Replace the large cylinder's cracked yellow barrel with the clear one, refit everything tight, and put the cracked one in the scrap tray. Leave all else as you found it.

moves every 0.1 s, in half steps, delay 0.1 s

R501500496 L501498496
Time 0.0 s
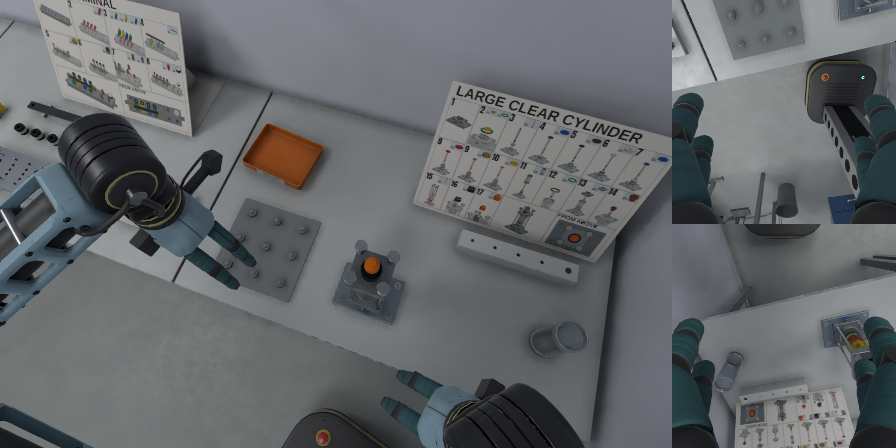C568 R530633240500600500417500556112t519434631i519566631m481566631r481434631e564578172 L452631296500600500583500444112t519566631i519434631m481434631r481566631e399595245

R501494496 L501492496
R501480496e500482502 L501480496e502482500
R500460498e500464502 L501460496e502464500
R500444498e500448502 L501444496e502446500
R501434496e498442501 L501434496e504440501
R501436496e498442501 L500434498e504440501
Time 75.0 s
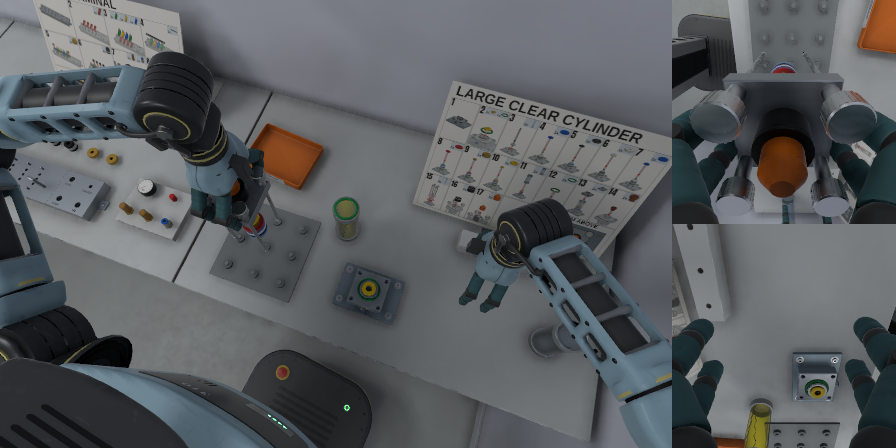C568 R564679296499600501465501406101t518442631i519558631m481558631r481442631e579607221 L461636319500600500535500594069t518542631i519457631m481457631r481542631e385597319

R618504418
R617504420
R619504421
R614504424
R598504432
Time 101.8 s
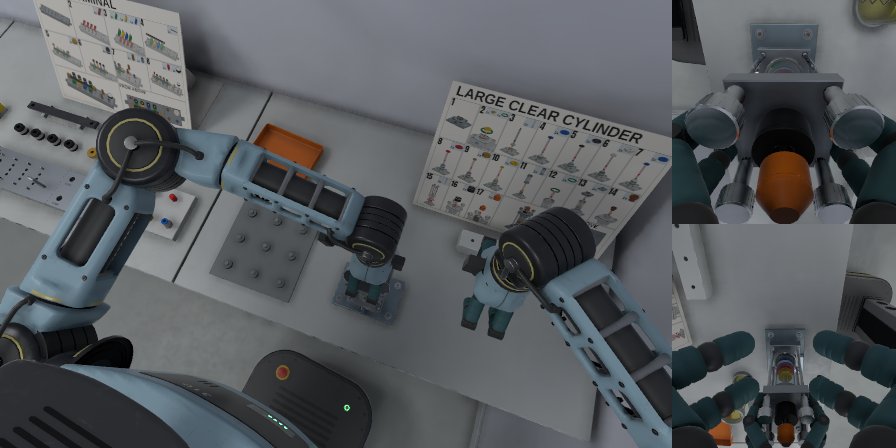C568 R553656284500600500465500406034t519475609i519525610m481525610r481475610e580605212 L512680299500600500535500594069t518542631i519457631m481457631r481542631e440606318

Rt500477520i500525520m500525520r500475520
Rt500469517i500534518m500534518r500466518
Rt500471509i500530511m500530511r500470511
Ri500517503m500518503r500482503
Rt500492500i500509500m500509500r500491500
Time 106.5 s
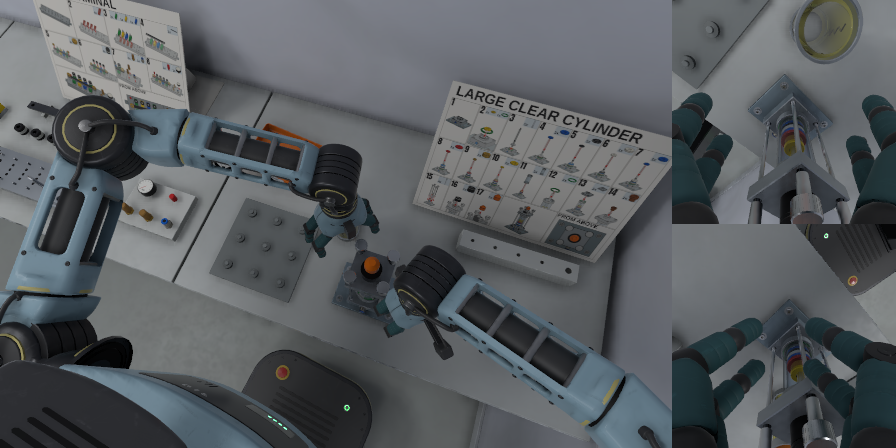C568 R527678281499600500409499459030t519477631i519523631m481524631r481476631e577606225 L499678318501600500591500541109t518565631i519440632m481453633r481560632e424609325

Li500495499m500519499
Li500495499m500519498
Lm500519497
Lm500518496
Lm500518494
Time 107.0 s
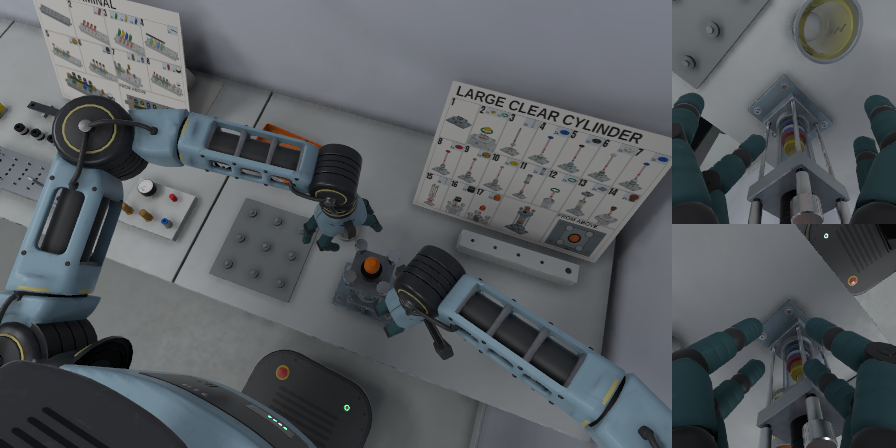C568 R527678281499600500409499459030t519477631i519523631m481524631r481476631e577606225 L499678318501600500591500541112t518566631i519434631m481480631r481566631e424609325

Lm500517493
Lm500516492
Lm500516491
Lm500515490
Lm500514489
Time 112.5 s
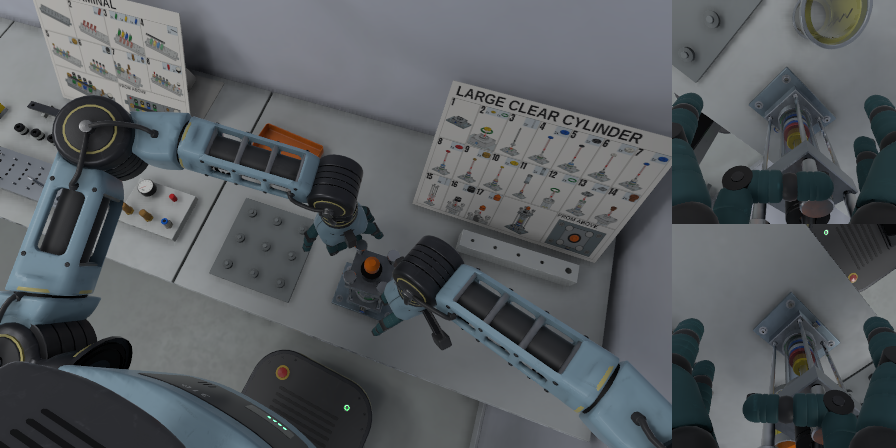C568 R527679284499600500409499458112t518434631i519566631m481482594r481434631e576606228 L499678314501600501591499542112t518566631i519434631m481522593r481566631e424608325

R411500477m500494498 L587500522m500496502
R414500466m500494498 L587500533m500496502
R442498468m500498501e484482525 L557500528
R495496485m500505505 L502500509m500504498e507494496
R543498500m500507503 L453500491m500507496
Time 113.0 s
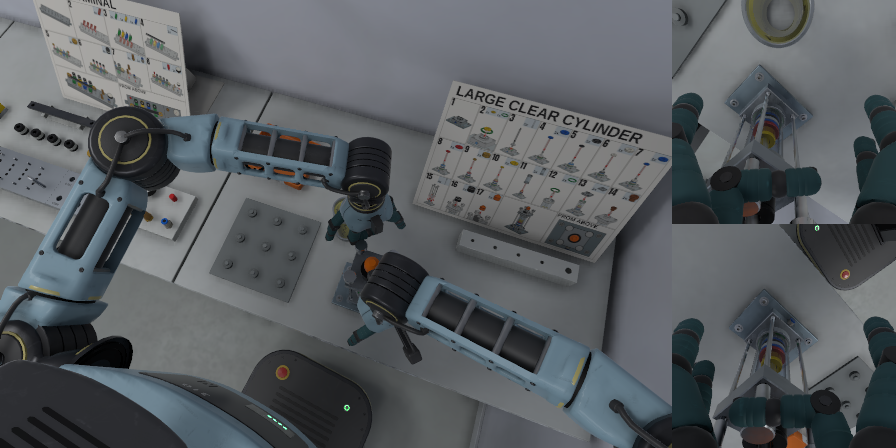C568 R516679279499600501409499459112t518434631i519566631m481475591r481434631e574604232 L511679320501600498591500541112t518566631i519434631m481516596r481566631e434611323

R571498523m500507501 L422500472m500507497
R573500540m500505501 L420500457m500505497
R544500539m500501500 L450500458m500500499
R502500527m500499500 L492500472m500498500
R449500498m500497499 L549500501m500495502
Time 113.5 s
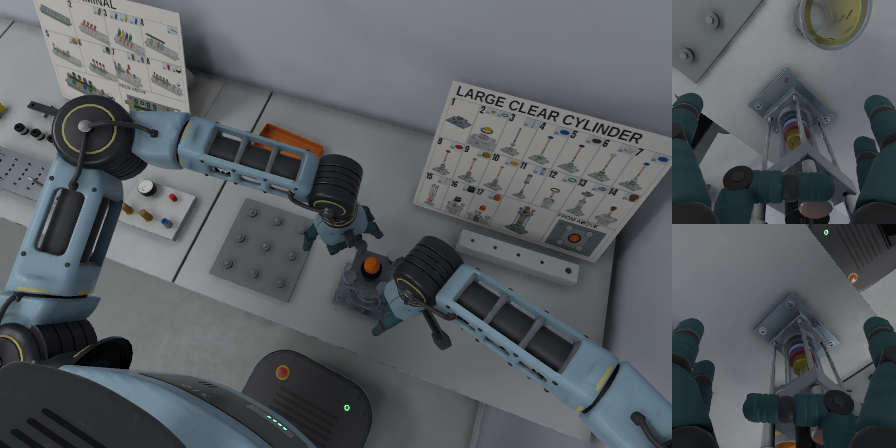C568 R527679284499600499409499458112t518434631i519566631m481482595r481434631e576606228 L499679314501600500591499542112t518566631i519434631m481522592r481566631e424608325

R411500477m500495498 L587500522m500494504
R414500466m500494498 L587500533m500495504
R442498468m500498502 L557500528m500499503
R495496485m500504505 L502502509m500505500
R543498502m500507505 L453500491m500507499
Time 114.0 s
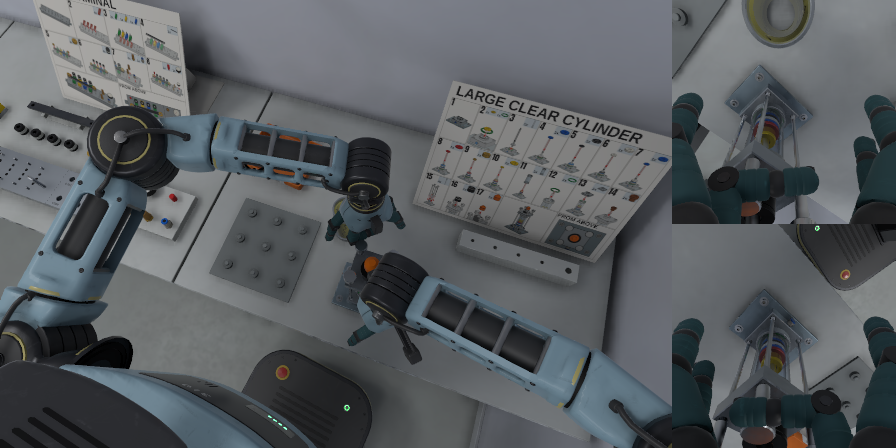C568 R516679279499600501409499459112t518434631i519566631m481475591r481434631e574604233 L510679320501600498591500541112t518566631i519434631m481515597r481566631e434611323

R571500523m500507501e513506470 L424500472m500507499
R573500540m500505501 L420500457m500506496
R544500539m500501499 L450500458m500501497
R502500527m500499500 L492500472m500499498
R449500498m500497499 L549500501m500496499
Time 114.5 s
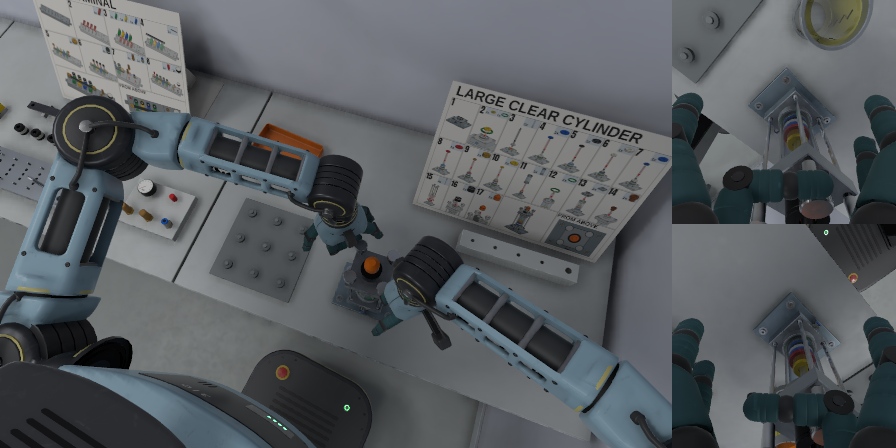C568 R527679284499600499409499458112t518434631i519566631m481482595r481434631e576606229 L499679314501600500591499542112t518566631i519434631m481522593r481566631e424608325

R411498477m500494497 L587498522m500494499
R414498466m500494497 L587498533m500495499
R442498468m500498500 L559498528m500500498
R495496485m500503503 L502500509m500507495
R538498496m500507503 L456498494m500507499
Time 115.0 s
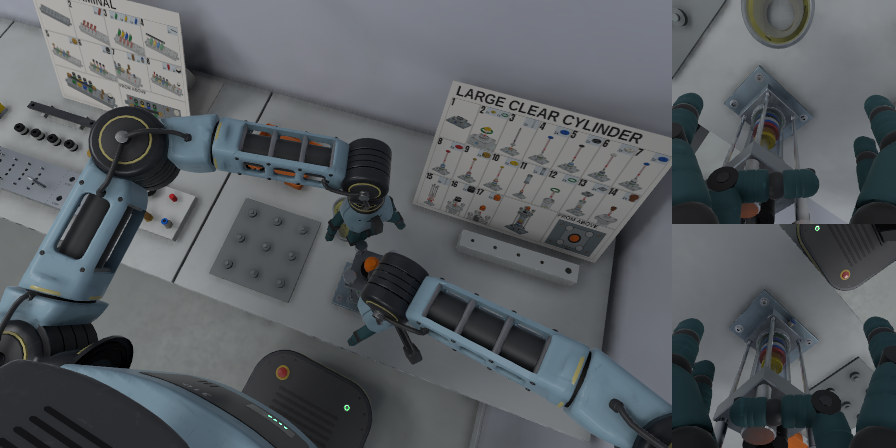C568 R516679279499600501409499459112t518434631i519566631m481475592r481434631e574604232 L510679320501600498591500541112t518566631i519434631m481516594r481566631e434611322

R545498502m500507501 L449498490m500507499e460484511
R530500503m500505502 L464498494m500505500
Rm500501501 Lm500501500
Rm500499500 Lm500499500
Lm500498501
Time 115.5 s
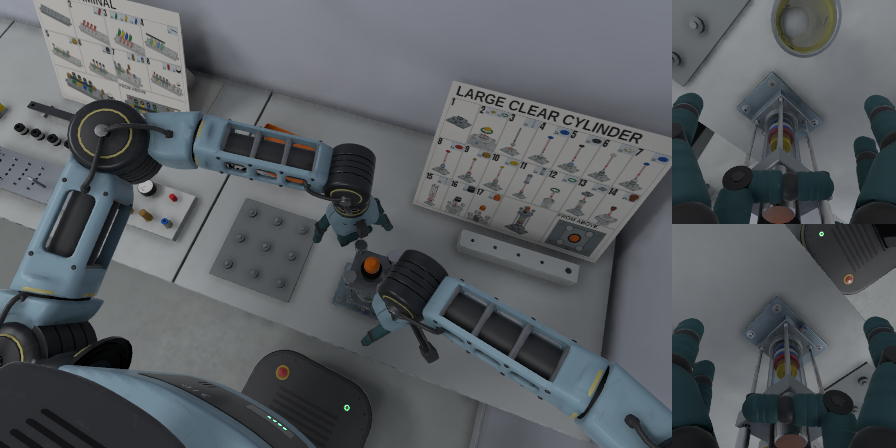C568 R522679280499600500409499459112t518434631i519566631m481481594r481434631e576605229 L504679319501600500591499541112t518566631i519434631m481522593r481566631e429609324

Lm500498501
R510498509m500499500 L484498488
R535498527 L460500468
R540500538 L456500459
R519500533 L476500462
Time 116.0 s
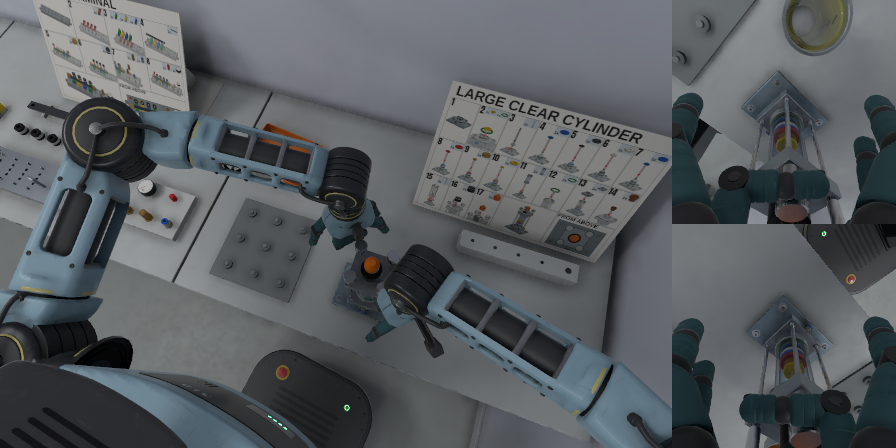C568 R525679282499600500409499459112t518434631i519566631m481480594r481434631e576606228 L501679317501600500591499541112t518566631i519434631m481520594r481566631e427608324

R473500512e487490528 L522500487
R425498487m500499499e475480546 L573500513
R408498470 L592500530m500500499
R424498466 L577500532m500502498
R469496476m500504505 L531500517m500506495
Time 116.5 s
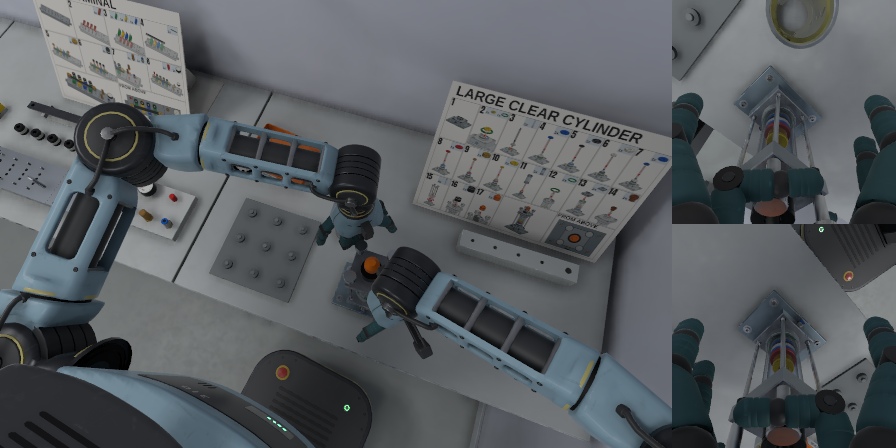C568 R518679281499600501409499458112t518434631i519566631m481477591r481434631e575605231 L508679318501600498591500541112t518566631i519434631m481516596r481566631e431610324

R521498490m500507506 L475500502
R559498512m500507506 L435498481m500507495
R577500532 L417500460m500505496
R560500541m500499499 L435500454m500500501
R526500537m500497497 L470500462m500497502
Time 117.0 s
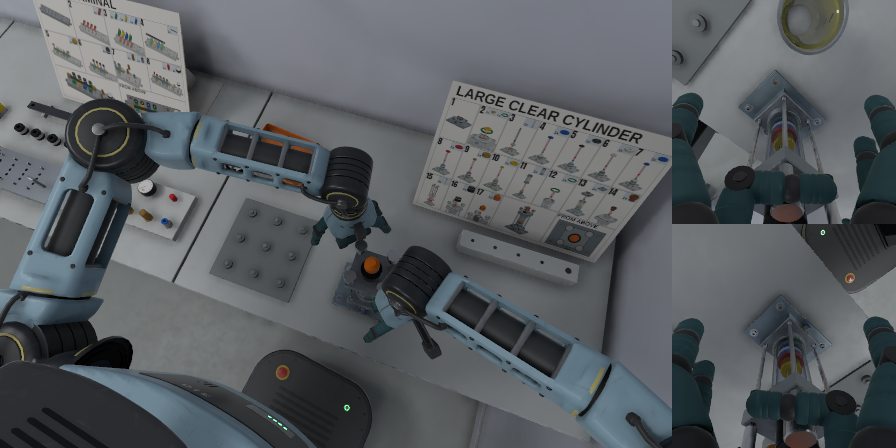C568 R524679282499600500409499459112t518434631i519566631m481484597r481434631e576605229 L502679317501600500591499541112t518566631i519434631m481524590r481566631e428609324

R476500513m500496497 L520500486m500495504
R427498487m500494495 L571500512m500493504
R408498470m500493494e472478549 L590500527m500493505
R420498465m500497496 L577500532m500495505
R465496473499494498500m500503503 L532500522502492500500m500504501
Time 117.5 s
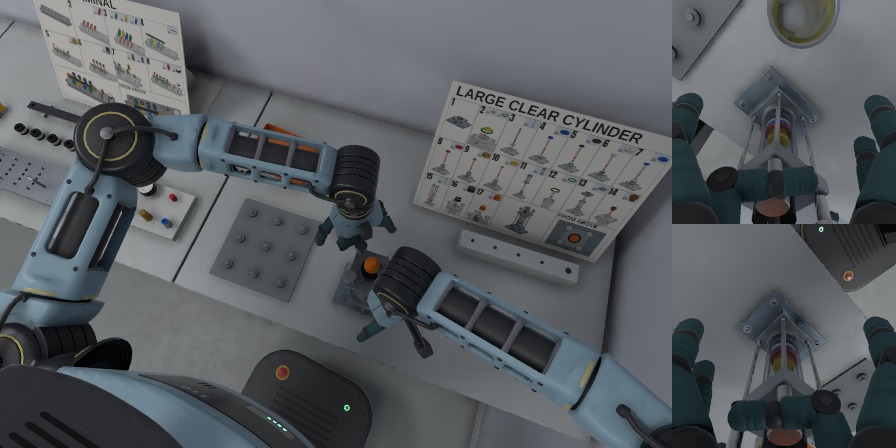C568 R518679281499600501409499458112t518434631i519566631m481474588r481434631e575605231 L507679318501600498591500541112t518566631i519434631m481513598r481566631e430610324

R518498486497476497500m500507506 L479498510504476501500m500507499
R550498497497462497500 L445498498503460503500
R557498509499452498500m500507506 L435498487503452503500m500504499e450474511
R551498520499450498500m500503503 L443498479501448502500
R543498526500448498500m500500501 L451498474500448502500
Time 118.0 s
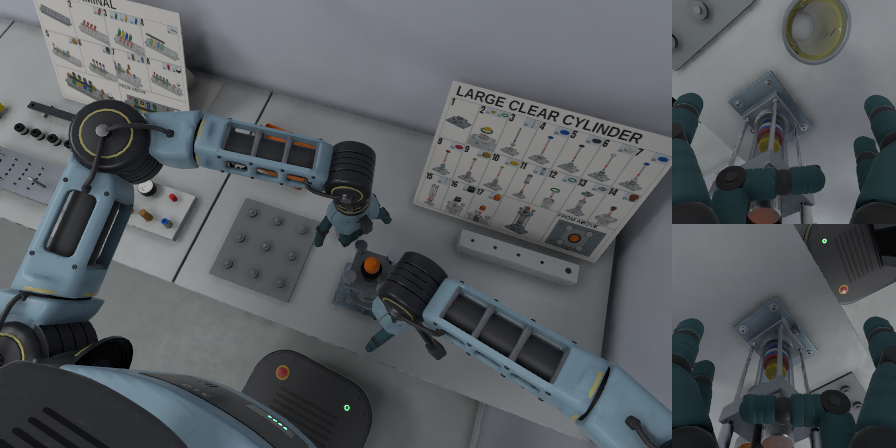C568 R523679280499600500419499441112t518434631i519566631m481481594r481434631e576605228 L503679319501600500581499558112t518566631i519434631m481519598r481566631e429609324

R538498531500450498500m500498499 L458498470500448502500
R534498532500450498500 L461498466500450500500
R529498535500450498500 L464498461500450500500
R526498539500450498500 L466498459498450500500
R521496542502448499500 L471498456498450501500
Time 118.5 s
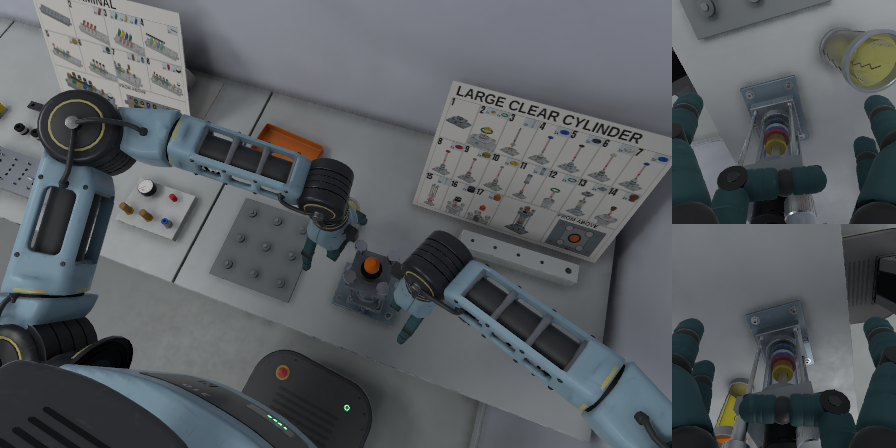C568 R530679286499600500445499417112t518434631i519566631m481480594r481434631e577607227 L495679313501600501555499583112t518566631i519434631m481519597r481566631e422605325

R519496543502448499500 L474498455498450501500
R516496545502450500500 L478498454500450502500
R512498546500450500500e486498532 L483498451500450500500
R508498547500450500500 L487498450498450500500
R501498548502450499500 L491498449498450500500
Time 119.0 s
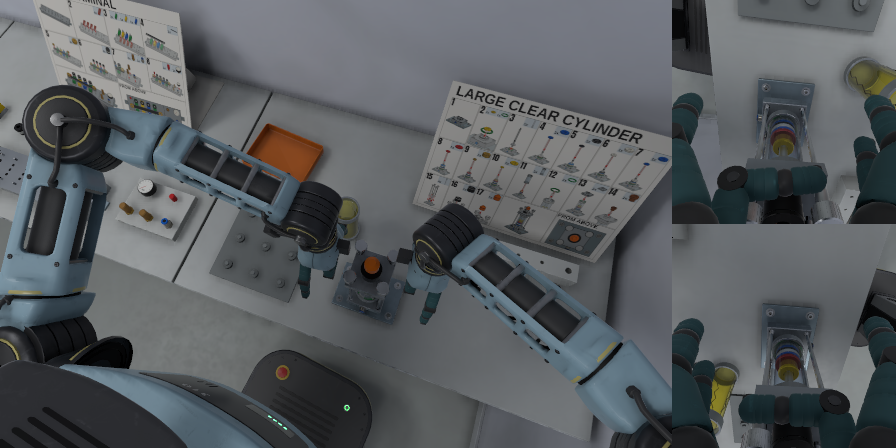C568 R534678297499600499481499402112t518434631i519566631m481480593r481434631e575608234 L491678303501600501519499598112t518566631i519434631m481519597r481566631e420601324

R497498549502450499500 L495498450498450500500
R495498548502450499500 L500498449498450500500
R491498549502450500500 L504498449500450500500
R485498548502450500500 L507498450500450500500
R472498549502450500500 L520498447500450500500
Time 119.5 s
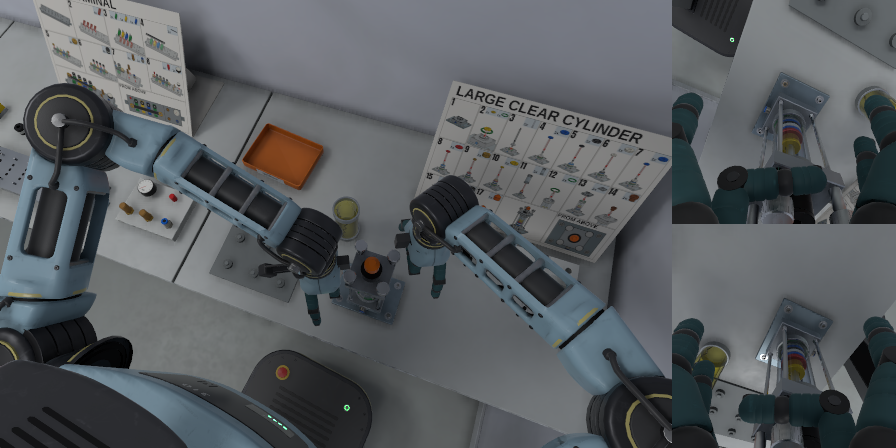C568 R534678306499600499513499401112t518434631i519566631m481480593r481434631e572609240 L491678294501600500487500599112t518566631i519434631m481519597r481566631e423599322

R457498554502450499500 L536500443498450500500
R449498542502458499500 L544500453498458500500
R458498515 L537500482498472500500
R482498471502488500500 L513498526
R514498423 L483498572m500501499
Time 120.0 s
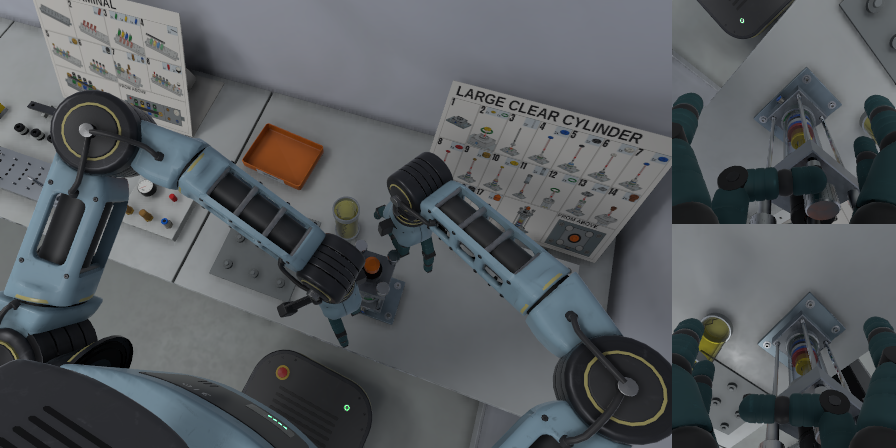C568 R527678313500600500541500409112t518434631i519566631m481479593r481434631e566610248 L497678286500600500459500591112t518566631i519434631m481519597r481566631e433598319

R530500406 L464498592m500503499e435504524
R534500424m500502502 L461500581
R521500470m500505504 L473500535
R506500526m500506504 L493500478
R486500562m500506504e465496555 L514500438m500504498
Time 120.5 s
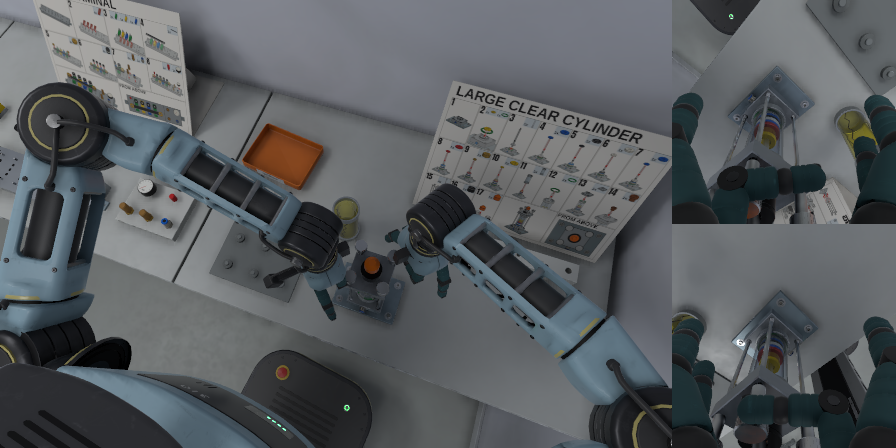C568 R532678302499600500541501409112t518434631i519566631m481480594r481434631e573610238 L491678297502600500459500591112t518566631i519434631m481520598r481566631e423598322

R463500580m500501501 L533500419m500503499
R453498561m500498498 L540500435
R459498525m500496498 L532500470
R484498474m500497498 L512498521m500501500
R513498425m500497498 L484498570m500501500
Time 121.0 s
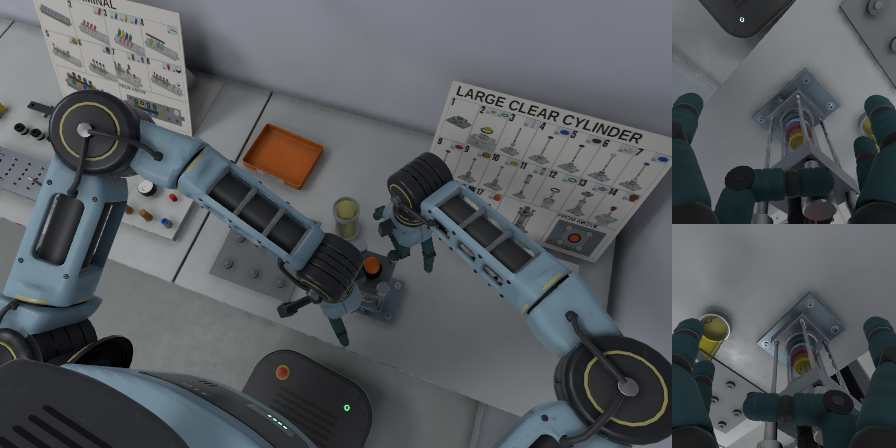C568 R527678314500600500541500409112t518434631i519566631m481482595r481434631e566610249 L497678286500600500458500591112t518566631i519434631m481524596r481566631e433597318

R530500408m500496497 L467498591
R534500424m500498498 L461498577
R521500470m500501500 L473500535
R506498526m500504501 L492500480m500504497
R485498564m500507502 L514500440m500504498
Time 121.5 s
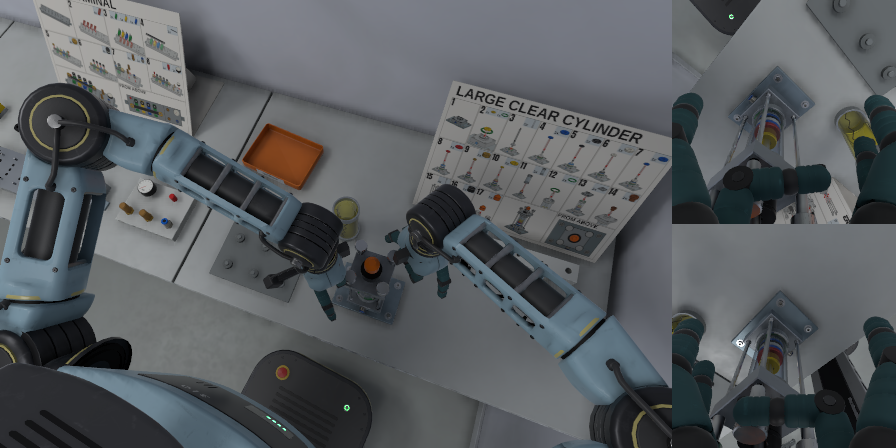C568 R532678302499600500541501409112t518434631i519566631m481477592r481434631e573610238 L491678297502600500459500591112t518566631i519434631m481523598r481566631e423598322

R463500580m500504502 L535500420m500503499
R456500566m500501501 L537500429
R466498539m500498501 L525500453
R482498516m500498500 Lm500501500
hold
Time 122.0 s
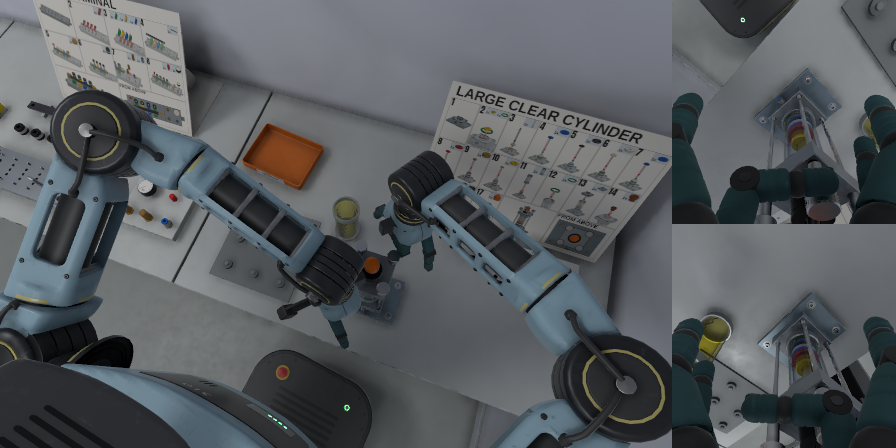C568 R527678315500600499541500409112t518434631i519566631m481481594r481434631e566610249 L497678285500600500459500591112t518566631i519434631m481527596r481566631e433597318

Rm500498499
hold
R497500497m500498498 L500498500
R493500488 L504498509
R492498472e507490489 L504498526
R509498436m500501501 L488500561
R524500405m500505504 L470498592
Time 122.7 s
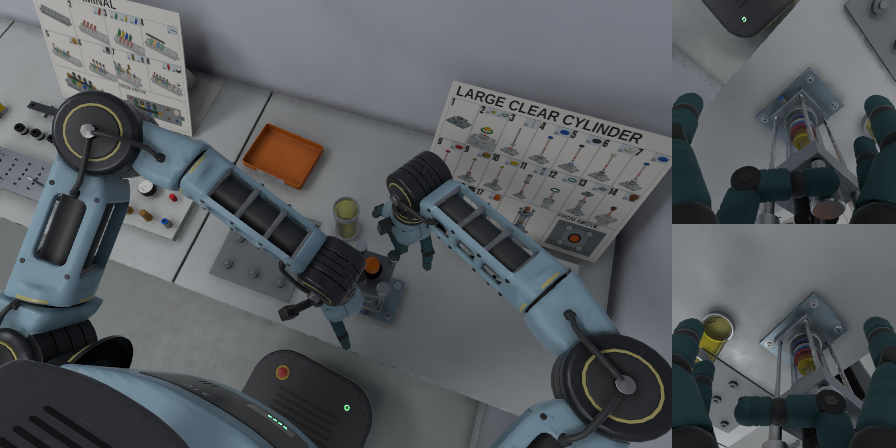C568 R527678314499600500541501409112t518434631i519566631m481477591r481434631e566610249 L497678285500600500458500591112t518566631i519434631m481527596r481566631e433597318

R533500409m500507506 L463498588
R530500441 L468500560
R515500499m500507506 L485500505
R497500547m500507507 L502500457m500504497
R474500576m500502503 L525500426m500503498
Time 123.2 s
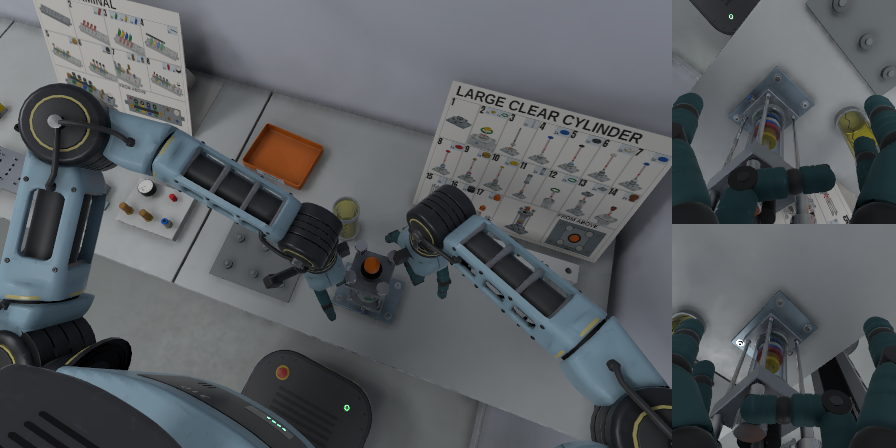C568 R532678302499600500541501409112t518434631i519566631m481482595r481434631e573609238 L491678297502600501459500591112t518566631i519434631m481526598r481566631e423598322

R456500576m500497499 L539500421
R455500543m500495496 L538500449
R469498503 L525500491
R500498449 L495500546
R523498411m500497496 L474498586m500500501e442504521
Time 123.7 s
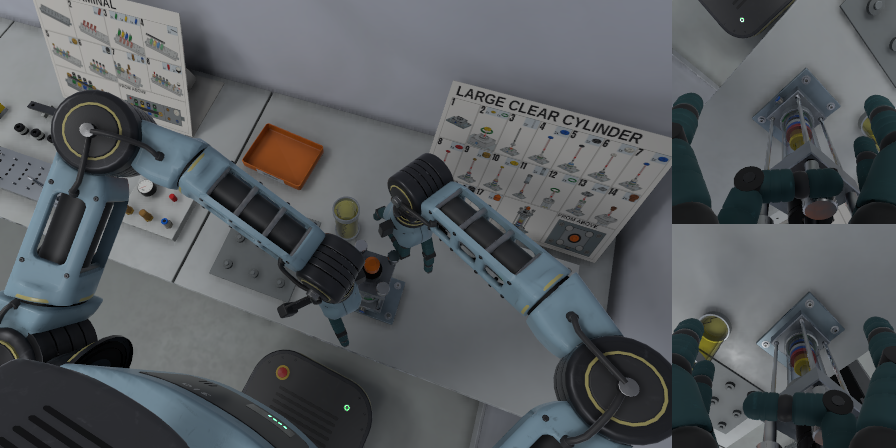C568 R527679313500600500541500409112t518434631i519566631m481482595r481434631e566610249 L497679286500600500458500591112t518566631i519434631m481529595r481566631e433598319

R534500414m500497496e546490425 L463498588
R530500443 L467500562
R514498501m500502500 L482500506
R495498548m500504502 L502500457
R472500576m500505504 L524500425
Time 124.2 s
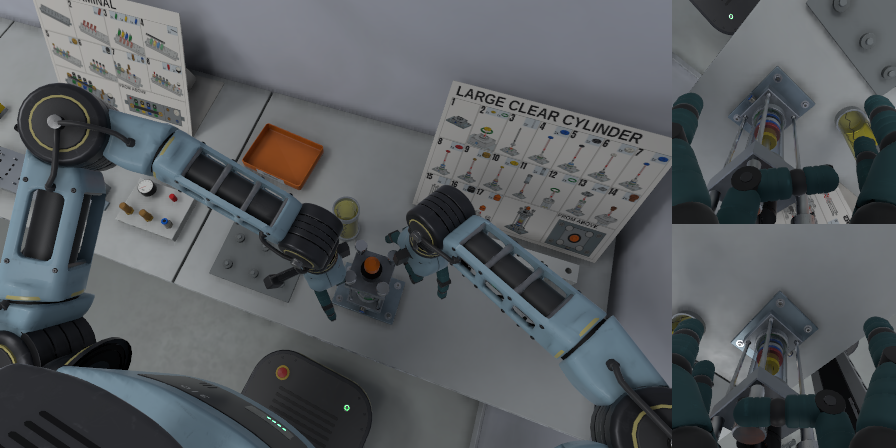C568 R532679303499600500541500409112t518434631i519566631m481478591r481434631e572609240 L491679296502600500459500591112t518566631i519434631m481529597r481566631e424597321

R456500574m500502503 L541500421
R455500543m500500501 L538500451
R469498501 L524500493m500501500
R500498449m500499499 L495498548
R523498411m500497499 L474498586
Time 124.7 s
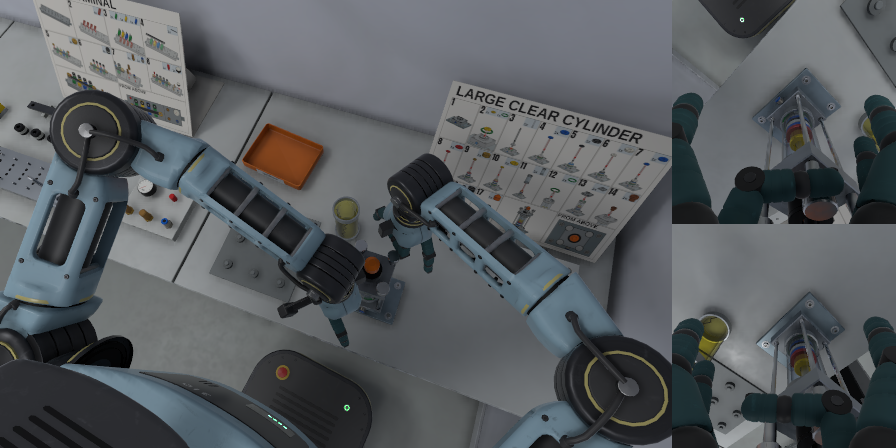C568 R527679313500600500541500409112t518434631i519566631m481481594r481434631e566610249 L497679286500600500458500591112t518566631i519434631m481530595r481566631e433597318

R534500414m500498499 L463498588
R530500443 L467498562m500502498
R514500501m500503502 L482500506
R497500549m500505503 L502500457
R473500574m500505502 L524500425
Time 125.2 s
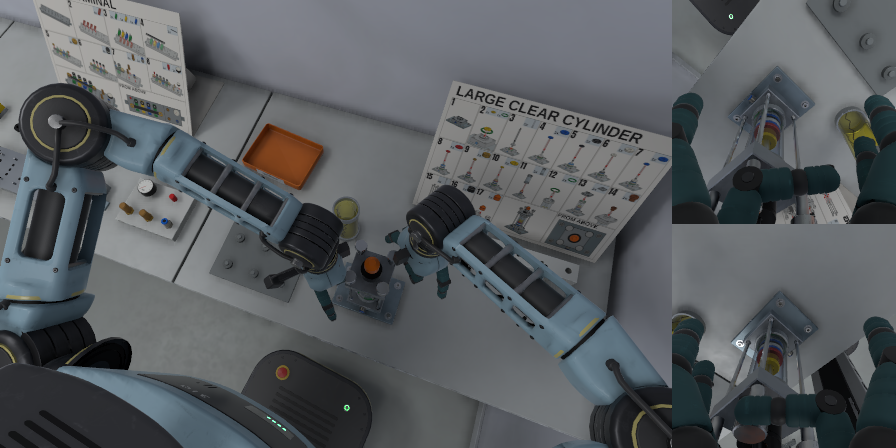C568 R532679302499600500541501409112t518434631i519566631m481478593r481434631e573610238 L491679297502600500459500591112t518566631i519434631m481529597r481566631e423598322

R456500574m500501500e448498574 L539500421
R455498543m500499499 L538500451
R469498503 L524500493
R500498449 L497498549
R523500411m500497499 L474498586
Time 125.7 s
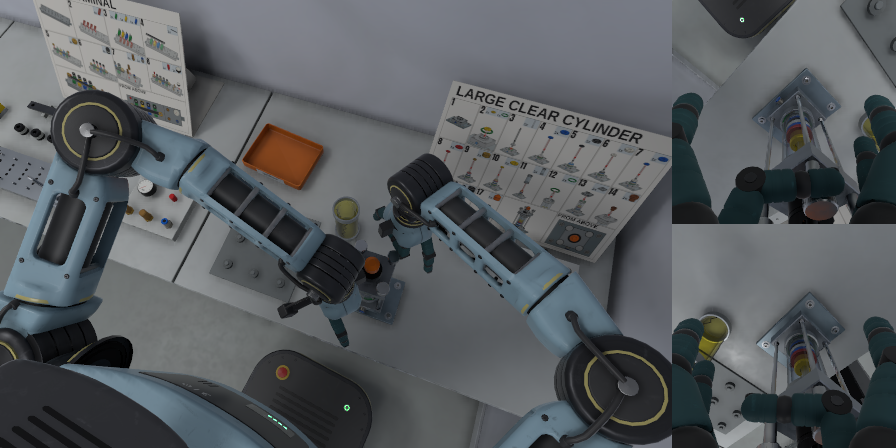C568 R527679314500600500541500409112t518434631i519566631m481481594r481434631e566609249 L497679286500600500458500591112t518566631i519434631m481530595r481566631e433597318

R534500414m500498499 L463498588
R530500443m500500501 L467500562
R515498499m500503503 L482500506
R497500547m500506504 L502500457
R475500574m500506503 L524500425
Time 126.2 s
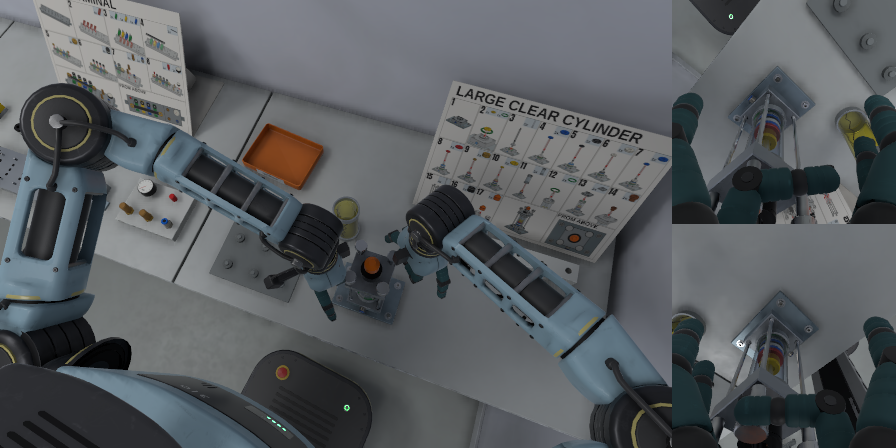C568 R532679302499600500541501409112t518434631i519566631m481478593r481434631e573609238 L491679297502600500459500591112t518566631i519434631m481529597r481566631e423598322

R456500574m500502500 L541500421
R455498543m500499499 L538500451
R469498503 L524500493
R500498449m500498499 L495498548
R523500411m500496497 L474498586
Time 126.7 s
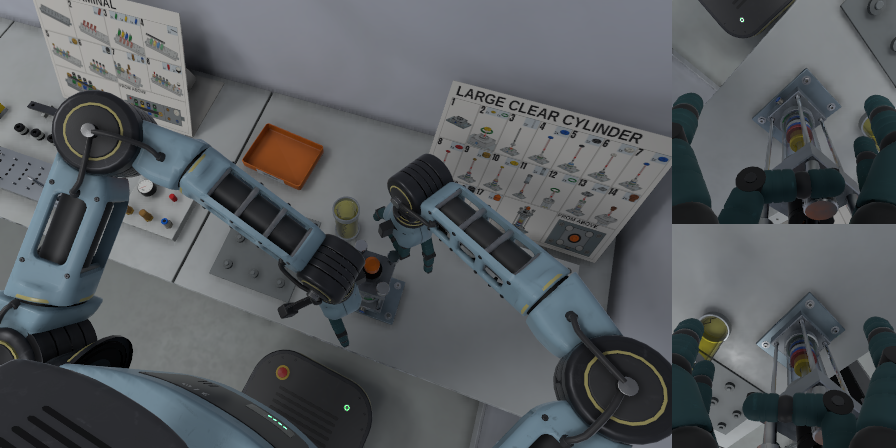C568 R527679314500600500541500409112t518434631i519566631m481482595r481434631e566610249 L497679286500600500458500591112t518566631i519434631m481530595r481566631e433598319

R533500411m500497498e546492426 L463498588
R530502441m500501502 L465500564
R513500499m500506507 L481500510
R497500547m500507507 L501500461m500505496
R475500574m500507506 L525500428m500503498
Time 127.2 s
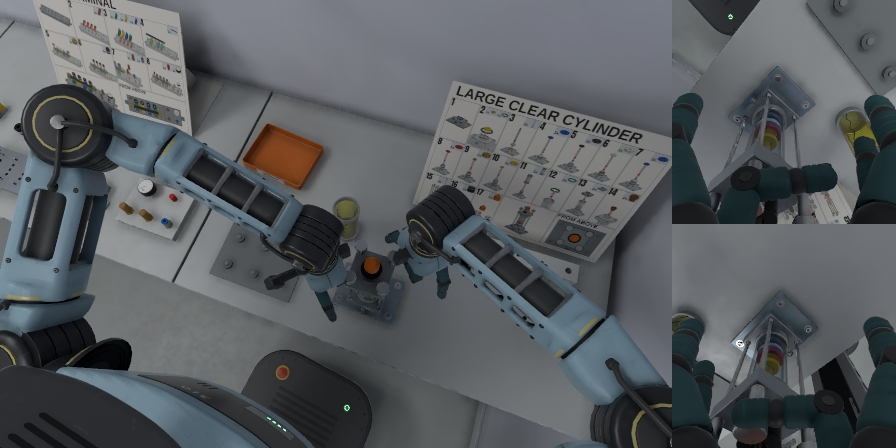C568 R532679302499600500541501409112t518434631i519566631m481477591r481434631e573609239 L491679297501600501459500591112t518566631i519434631m481528598r481566631e423599322

R456500574m500502501 L539500421
R455498543m500499499 L538500449
R469498503m500497498 L525500491
R500498449m500498498 L495500548
R523498411m500496496 L474498586e442504521
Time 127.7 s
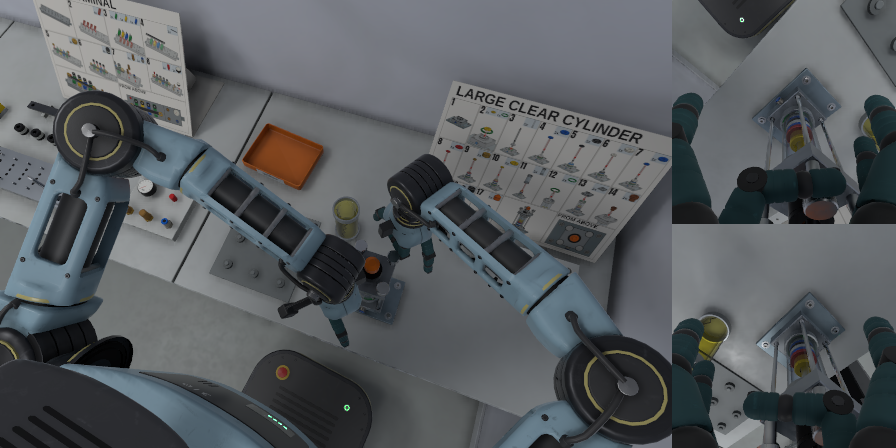C568 R527679313500600500541500409112t518434631i519566631m481481595r481434631e567610248 L497679286500600500458500591112t518566631i519434631m481531595r481566631e432598319

R533500411m500498496 L463498590
R533502438m500502501 L461500569
R529500480m500507506e515496473 L465498529
R529500507e501494496 L469500499m500505496
R521498515m500506506 L475500486
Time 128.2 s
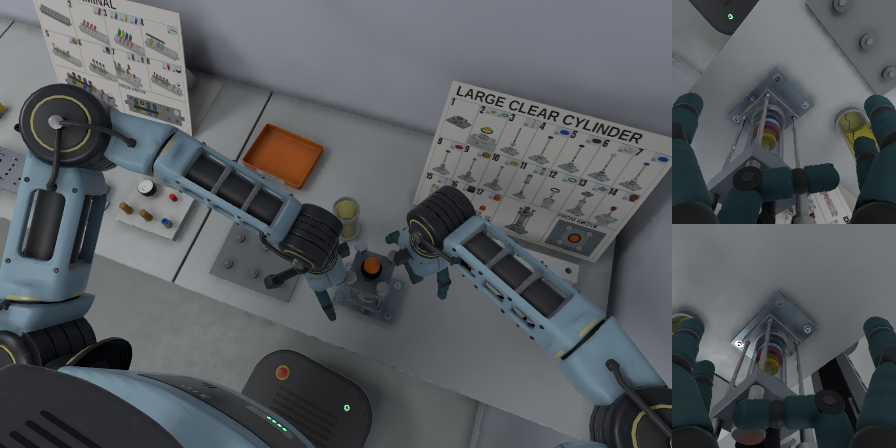C568 R533679301499600500541500409112t518434631i519566631m481478591r481434631e573610238 L491679297502600501459500591112t518566631i519434631m481529598r481566631e423598322

R512498509m500501502
Rm500498499
hold
L499500498
R498500500
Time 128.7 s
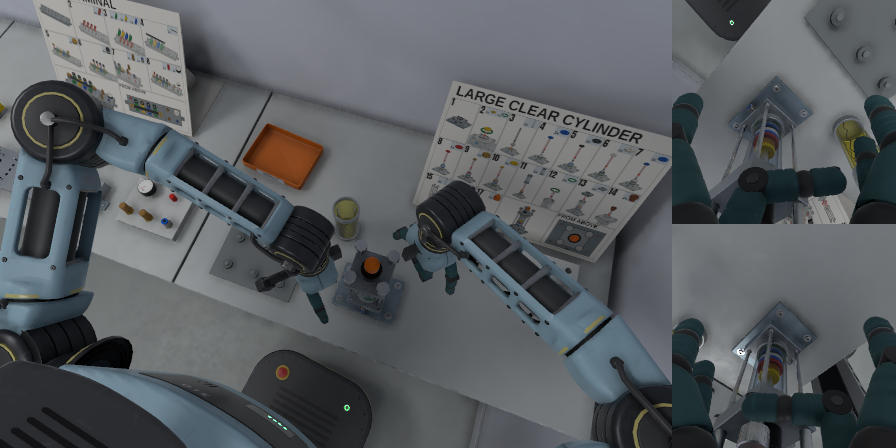C568 R536679304499600500541500409112t518434631i519566631m481481594r481434631e573609238 L488679296501600500459500591112t518566631i519434631m481532596r481566631e421597322

R498488500t500512500i500488500m500541537r500512500 L491494504500498500500t500487500i500512500m500469527r500488500
R496468499m500543537 L480484514500494500500m500445535
R497434497t500511499r500511499 L460468530500488500500t500488500i500512500r500489500
R497404497t500510499i500491499r500510499 L440452546500480500500t500488500i500511500r500490500
R485392494500496500500t500511500i500490500r500511500 L425440558500476500500t500488500i500511500r500489500
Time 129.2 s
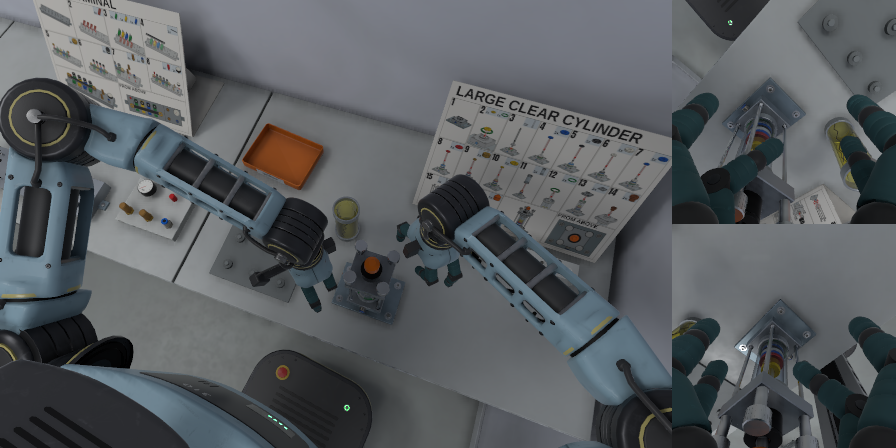C568 R536671304499600501541501409088t519448631i519553632m481520630r481448631e573606237 L483675300501600500454501589087t518550631i519447631m481483630r481553631e414596323

R462402487498490500500t500512500i500489499r500512500 L417434567500472500500t500488500i500511500r500489500
R431432478498484500500t500512500i500489500r500512500 L414432570500472500500t500488500i500511500r500490500
R401464467498476500500t500512500i500489500r500511500 L414432570500470502500t500488500i500511500r500489500
R380488460500472500500t500512500i500488500r500512500 L424438562501474502500t500488500i500511500r500489500
R371500456500468500500t500512500i500488500r500512500e466480541 L439450550501478502500t500488500i500511500r500489500
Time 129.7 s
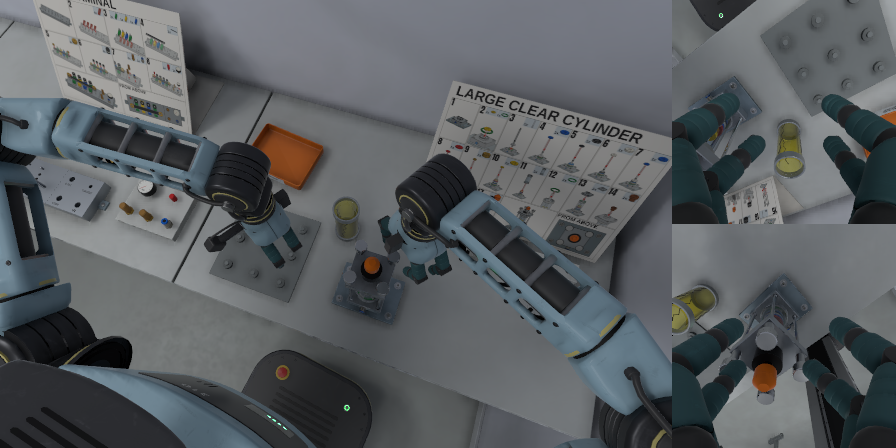C568 R522658299500600500551500414054t519467631i519537631m481523631r481464631e570600239 L467662314501600499437501578052t518531631i519463631m481477631r481537632e391595320

R373508454500468500500t500507500i500488500r500512500e460480546 L458466531501486502500t500495500i500512500r500488500
R381518456500470502500t500505500i500489500r500505500e458484548 L477482517t500498500i500507500m500501500r500492500
R405528466500476502500t500503500i500494500r500505500e465496543 L490492506t500492498i500512497m500512496r500488497
R438542477i500497499m500497499r500503499 Lt500498500i500505500m500500499r500495500
R470548487500492502500t500508498i500490497m500489497r500512497 Lt500493498i500511497m500508497r500489497
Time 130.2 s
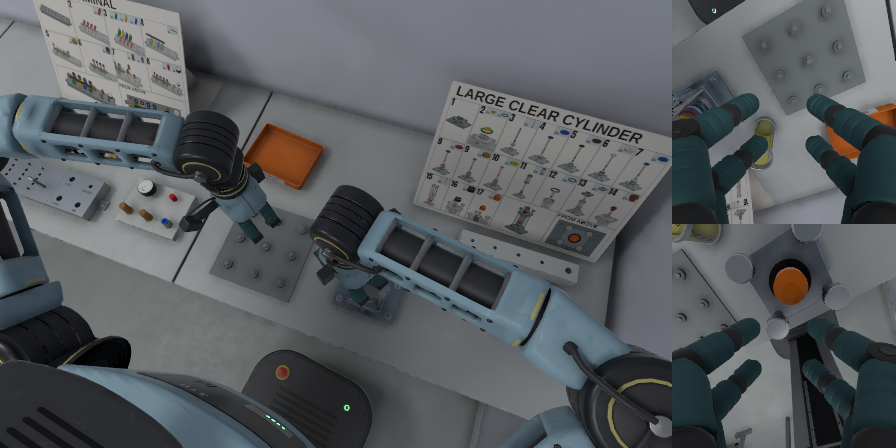C568 R501661292501600500566500425033t519476631i519525631m481523631r481474631e563597246 L462658318501600500433501574029t518522630i519476630m481482630r481524631e385596318

R487550493t500501500i500499500m500500501r500502500 Lt500502501i500499501m500494502r500500501
R497540495m500503501
Ri500503501 Lm500494502r500504501
hold
hold
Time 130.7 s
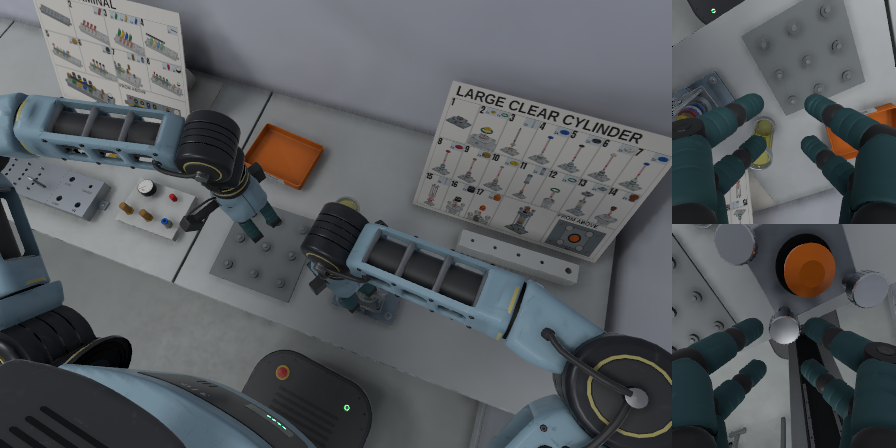C568 R499669292500600500568500426029t519477631i519523631m481522631r481477631e562600250 L462658318500600500433500574029t518522631i519477631m481478631r481522631e385595318

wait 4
R503500497 L503498497
hold
hold
L500500498
hold
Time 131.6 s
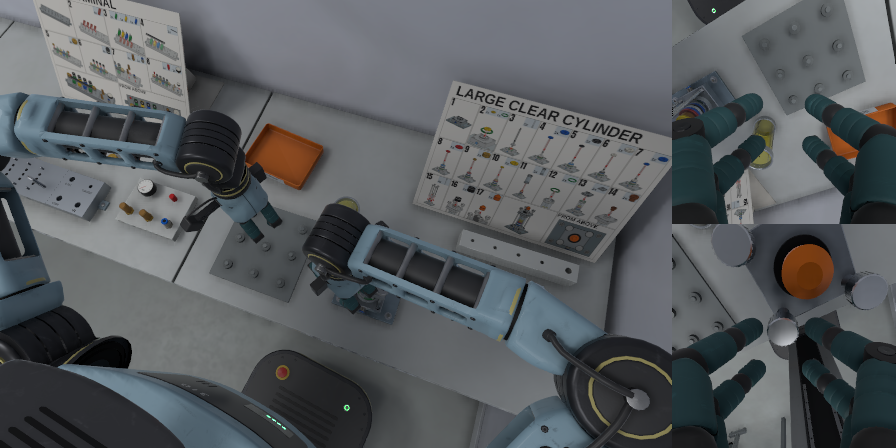C568 R499669291500600500568500426029t519477631i519523631m481523631r481477631e562601249 L462658318500600500433500574029t518523631i519477631m481477631r481523631e386595318

hold
R497498497t500512500i500488500m500489500r500512500
Rt500508498i500489497m500489497r500512497
R497500497t500504500i500497500m500497500r500504500
R497500497500502500500t500499499m500496500r500505500
R496500499500514500500r500502501
